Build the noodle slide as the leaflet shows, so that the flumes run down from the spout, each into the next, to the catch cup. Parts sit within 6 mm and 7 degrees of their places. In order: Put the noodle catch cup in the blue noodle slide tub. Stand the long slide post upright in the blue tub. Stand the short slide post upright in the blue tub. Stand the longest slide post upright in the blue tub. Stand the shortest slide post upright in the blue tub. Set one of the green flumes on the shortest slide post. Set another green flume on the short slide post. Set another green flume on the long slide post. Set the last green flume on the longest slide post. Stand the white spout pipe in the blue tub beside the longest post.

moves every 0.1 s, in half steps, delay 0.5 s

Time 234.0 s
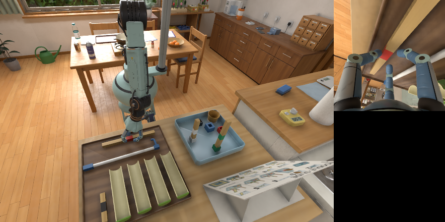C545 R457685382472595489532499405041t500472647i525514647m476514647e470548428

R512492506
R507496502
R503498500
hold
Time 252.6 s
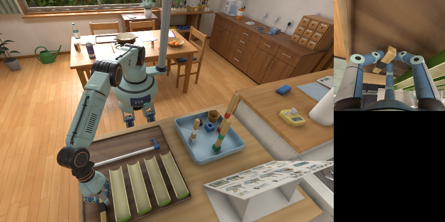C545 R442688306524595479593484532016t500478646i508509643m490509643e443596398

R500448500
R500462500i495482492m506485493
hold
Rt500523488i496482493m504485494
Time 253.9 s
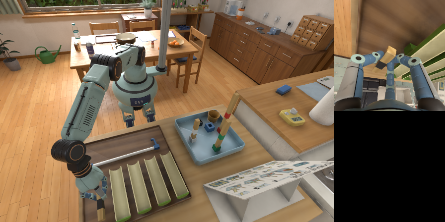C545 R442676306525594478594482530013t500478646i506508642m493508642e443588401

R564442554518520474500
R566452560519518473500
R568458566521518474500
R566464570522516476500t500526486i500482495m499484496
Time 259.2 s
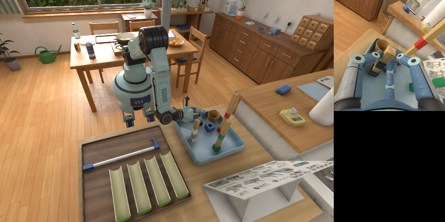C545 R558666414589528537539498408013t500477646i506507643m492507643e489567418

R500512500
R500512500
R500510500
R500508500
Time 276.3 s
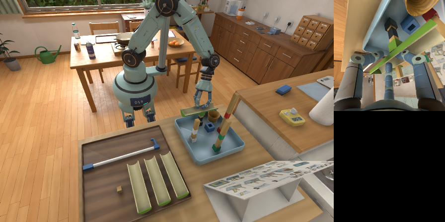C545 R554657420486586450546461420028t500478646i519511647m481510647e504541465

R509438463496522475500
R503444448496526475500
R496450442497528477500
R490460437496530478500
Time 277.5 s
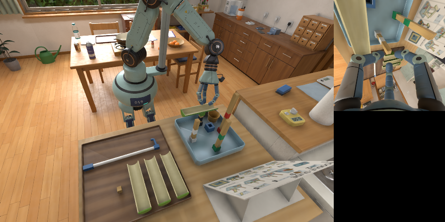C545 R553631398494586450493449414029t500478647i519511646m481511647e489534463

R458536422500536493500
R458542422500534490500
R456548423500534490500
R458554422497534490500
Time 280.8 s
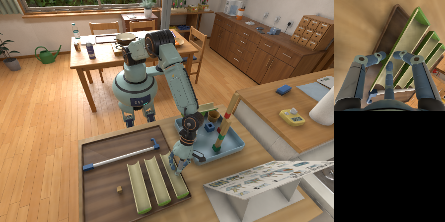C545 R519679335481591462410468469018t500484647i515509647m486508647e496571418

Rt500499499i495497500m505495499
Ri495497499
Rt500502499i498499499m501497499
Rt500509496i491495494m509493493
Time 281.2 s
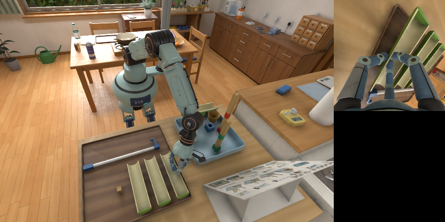C545 R519679335481591462410468469008t500488647i511506647m491507647e496570419

Rt500515493i484491489m516489488
R500498500t500518490i479488484m521486483
R500492500
R500482500
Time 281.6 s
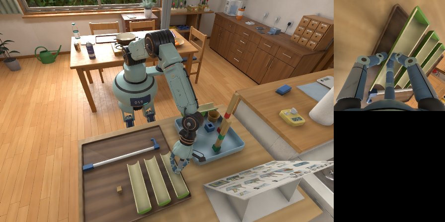C545 R519679335481591462410468470005t500486647i508504647m494505648e496570418

R502472499
R503468500m519486485
R503468500
R502470499
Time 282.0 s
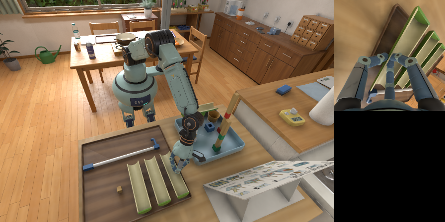C545 R519679335480591462410468470001t500489646i506504646m496505646e496570419

R500480500
R498488501
R500494500
hold
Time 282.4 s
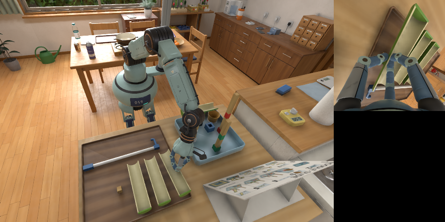C545 R519672335481590462410468469000t500489646i506503646m496505646e495567420

R500500500
hold
R501498502
R508490507
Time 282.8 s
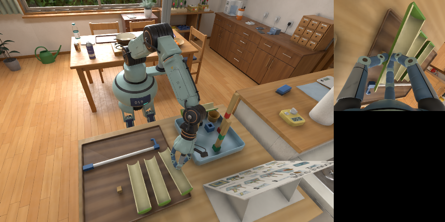C545 R519669335481591462410468469000t500489646i506503646m496505646e494565421

R515478513499498498500
R525464526
R532452539498498501500
R540442552498500501500
R543436560498502501500
R544436564497504502500
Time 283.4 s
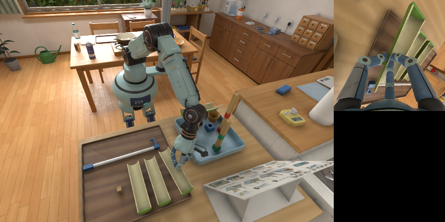C545 R520668335481591462410468469000t500489646i506503646m496505646e494565422

R545436566497504502500
R545438566497504502500
R547438565496506501500
R548440566496508501500
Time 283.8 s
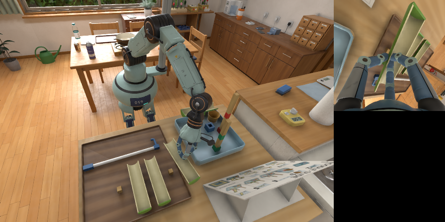C545 R528657345481590461410468469000t500489646i506503646m496505646e496555432

R549444568494508502500
R551448570492508503500
R547456572492508503500
R534484567498506507500
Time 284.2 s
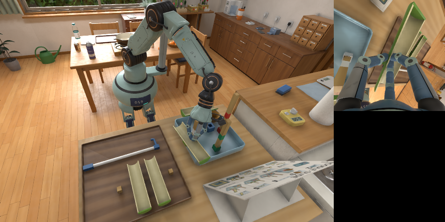C545 R537644358479589459410466472000t500489646i506503646m496505646e497549440

R518512557500506510500
R507522532500504507500
R503518510
R500510500
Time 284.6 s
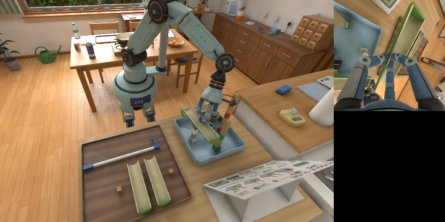C545 R548632372476586456409464479000t500489646i506503646m496505646e499545449

R499504498
hold
hold
hold
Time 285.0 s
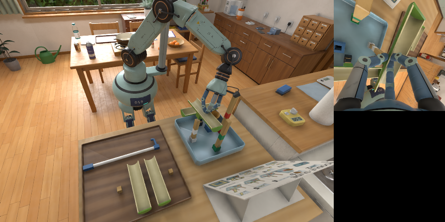C545 R553632384470584455410459484000t500489646i506503646m496505646e503545453

R500502500
R497506500
R497510500
R497512500498500501500
R496512501
R498510501
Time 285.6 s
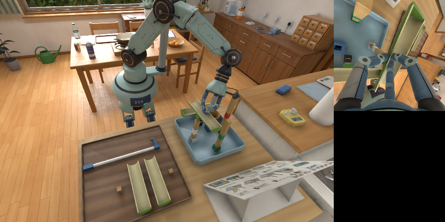C545 R553633384470584455410459483000t500489646i506503646m496505646e503545453

R500510500
R500510500
R500510500
R500510500
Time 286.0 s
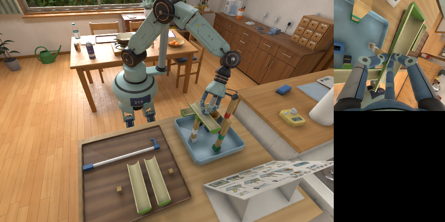C545 R552635384469584455411458484000t500489646i506503646m496505646e504546452

R500512500
R500512500
R500510500
R500510500
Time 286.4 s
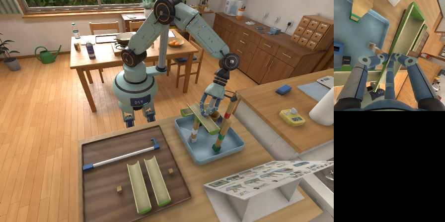C545 R552637384469584455411458484000t500489646i506503646m496505646e504546452

R500510500
R500512500
R500508500
R500504500
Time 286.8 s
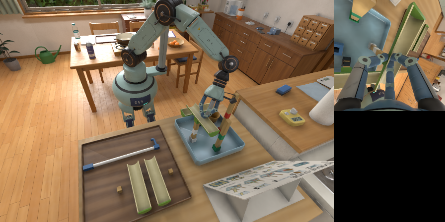C545 R552640384469584455411458484000t500489646i506503646m496505646e505547452

hold
hold
R500500500
hold
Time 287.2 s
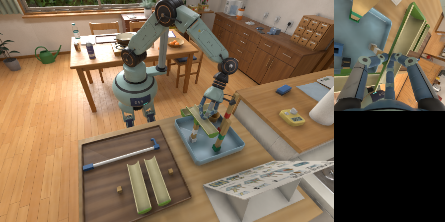C545 R552642384469584455411458484000t500489646i507503646m496505646e506548451

hold
hold
R500500500
hold
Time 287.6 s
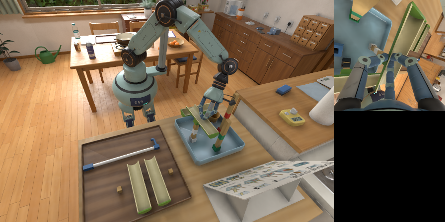C545 R552642384469584455411458484000t500489646i507503646m496505646e506548451

Ri480489485
Ri481489485m518487485
Rt500511494i487492490m512490490
Rt500503499i498497498m502497498
Rt500499500i503500500m496501500
Rt500497500i505501500m494502500
Rt500495500i508503500m492503500
Rt500489500i512506500m486506500
Rm489504501
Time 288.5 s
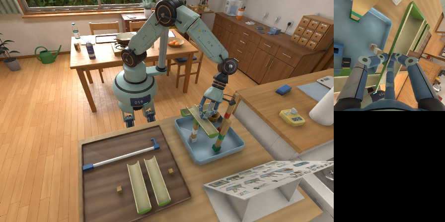C545 R552642384469584455411458484001t500489646i507504646m496505646e506548451

Rt500496501i505504501
R501498502m498500501
R505490506t500502500i499500500
R511476512499500498500t500500499i500501500m499500500
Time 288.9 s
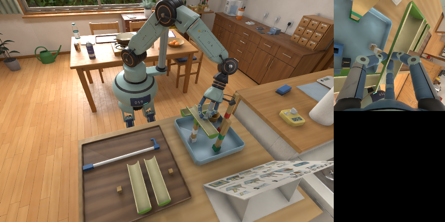C545 R552642384469584455411458484017t500483646i515507646m488508646e506548451

R518456514498500497500t500499500
R520442507497498492500t500499500i499500500m500501500
R503438480499498488500i499500500m501500500
R477446450502500489500
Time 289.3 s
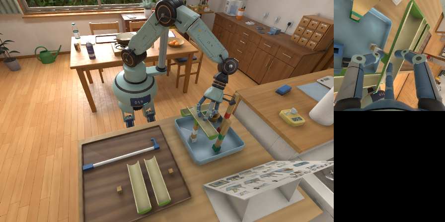C545 R552641385469584455411458484028t500479647i520511647m481511647e506548452

R452468434504502492500
R435494431508504497500
R428512432508504501500
R427520435508502501500
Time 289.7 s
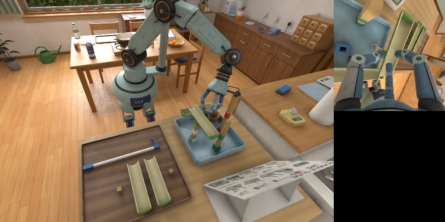C545 R555630385474584453409463483029t500478647i519511646m481511647e502544454

R427528435508502501500
R429532436508502501500
R433538435510502500500
R435542434510502500500
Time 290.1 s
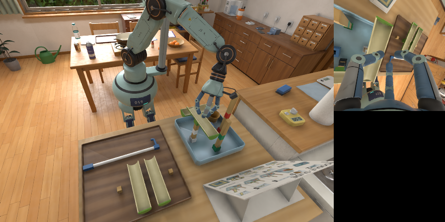C545 R542627370476587458407467484028t500478646i519511646m481511646e495542449

R436548436508500501500
R440550438507498500500
R445554438506498498500
R449560440506496498500
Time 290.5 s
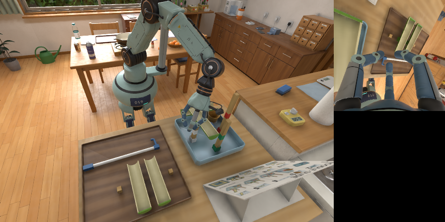C545 R528633358475590464407467483028t500478646i519511646m481511646e492544443

R454568442508494497500
R458572449508492497500
R468572461508490497500
R479568476506490498500
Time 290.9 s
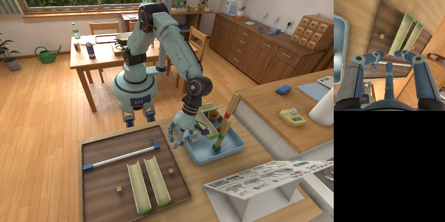C545 R514644344475592470407469481028t500478646i519511646m481511646e489550433

R490546487504492499500
R496524495
R500508500
hold
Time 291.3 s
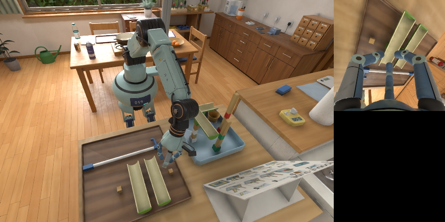C545 R504661332479595476408473473028t500478646i519511646m481511646e486563419

R500500500
hold
hold
R500504500
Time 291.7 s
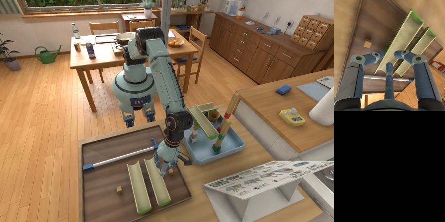C545 R502668330480595477409474469028t500478646i519511646m481511646e486567416

R496520495499498498500
R493536490499496498500
R492538489
R493532490
R494526495
R495520496
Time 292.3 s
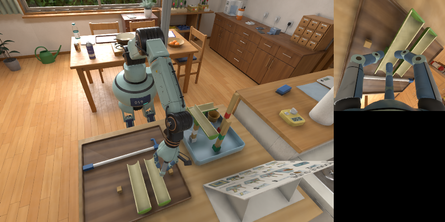C545 R502668330480595477409474469028t500478646i519511646m481511646e486567416

R498512497
hold
hold
Rt500505500i496498500m504498500
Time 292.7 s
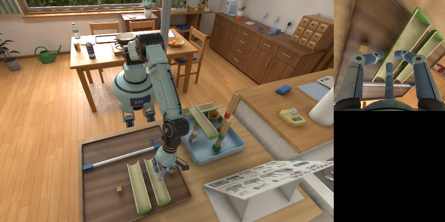C545 R501676328481595476409474468028t500478646i519511646m481511646e486572413

hold
Rt500505500i496497500m504498500
Rt500505500i496497500m504497500
Rt500505500i496497500m504497500
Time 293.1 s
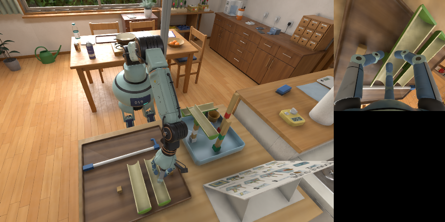C545 R500679327482595476409474468028t500478646i519511646m481511646e486574412

Rt500505500i495498500m504497500
Rt500505500i495498500m505498500
Rt500501500i495498500m505498500
Rt500499500i495497500m505497500
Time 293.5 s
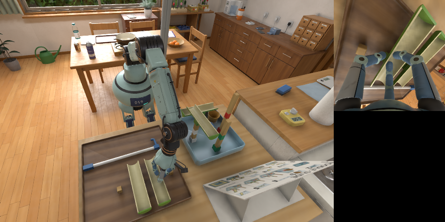C545 R500679327482595476409474468017t500484646i515508647m486508647e486574412

Ri495496499m505496499
Rt500502499i499499499
Rt500509496i493495495m508494495
Rt500516492i484491489m515490489
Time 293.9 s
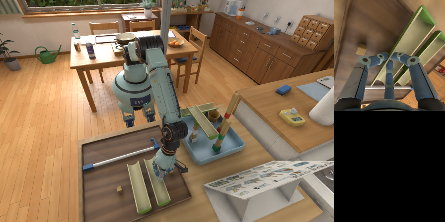C545 R500679327482595476409474468008t500488647i510506647m490507647e486573412

Rt500519489i479488484m520487484
Rt500518490
R501492502m519487485
R501482502
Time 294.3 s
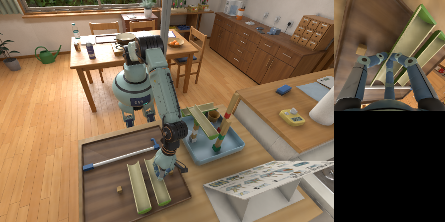C545 R500679327481595476409474468004t500487647i507504647m494505647e486573412

R502472499
R502468499
R503468500
R501470502
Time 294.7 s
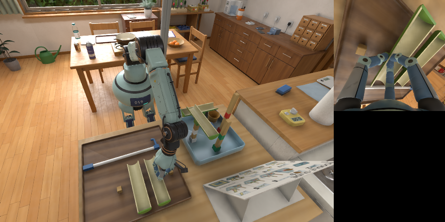C545 R500678327481595476409474468001t500489646i506504646m495505646e486573412

R500478500i480488485
R499488498
hold
R500498500
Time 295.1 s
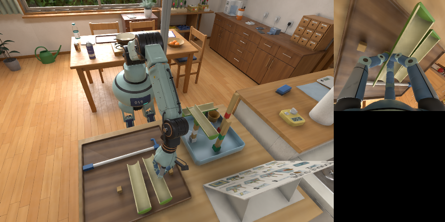C545 R500672327481595476409474468000t500490646i506504646m495505646e485570414

hold
hold
R505486496499496498500
R511470494498490497500
